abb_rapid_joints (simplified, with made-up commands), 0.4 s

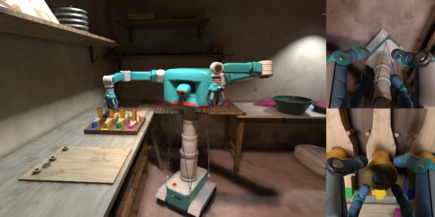R joints 71 69 -66 80 -88 88 -50, 523 -411 149, 0 1 -100, -24 -97 -1, 53, tips 0 -33 123, 33 0 123, 0 33 123, -33 0 123. L joints 78 90 -62 128 -72 91 55, 342 332 239, -1 0 -100, 100 -4 -1, 45, tips 0 29 124, 30 0 123, 0 -29 123, -30 0 123. Torso joints 472. Base. Camera 1441 699 499, -80 -55 -25, -56 83 -1
T_ROB_R: MoveAbsJ [71.2,68.9,-66.3,80.3,-87.7,87.8,-50.0], v10, fine, tool0;
T_ROB_R: g_MoveTo 52.8;
T_ROB_R: Set_thumb [0.0,-32.8,123.0];
T_ROB_R: Set_index [33.3,0.0,123.0];
T_ROB_R: Set_middle [0.0,33.3,122.8];
T_ROB_R: Set_ring [-33.3,0.0,122.9];
T_ROB_L: MoveAbsJ [78.5,89.7,-61.5,127.6,-72.4,91.4,54.8], v10, fine, tool0;
T_ROB_L: g_MoveTo 45.1;
T_ROB_L: Set_thumb [0.0,29.4,123.5];
T_ROB_L: Set_index [30.1,0.0,123.3];
T_ROB_L: Set_middle [0.0,-29.1,122.8];
T_ROB_L: Set_ring [-30.0,0.0,123.1];
Set_torso [472.0];
Set_base [0.0,0.0,0.0];

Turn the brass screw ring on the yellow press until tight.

T_ROB_R: MoveAbsJ [71.0,68.9,-65.6,80.3,-87.7,88.1,-77.3], v10, fine, tool0;
T_ROB_R: g_MoveTo 39.7;
T_ROB_R: Set_thumb [0.0,-26.0,123.0];
T_ROB_R: Set_index [25.3,0.0,123.0];
T_ROB_R: Set_middle [0.0,26.9,122.8];
T_ROB_R: Set_ring [-25.3,0.0,122.9];
T_ROB_L: g_MoveTo 45.0;
T_ROB_L: Set_index [30.2,0.0,123.3];
T_ROB_L: Set_middle [0.0,-28.6,122.7];
T_ROB_L: Set_ring [-30.1,0.0,123.1];
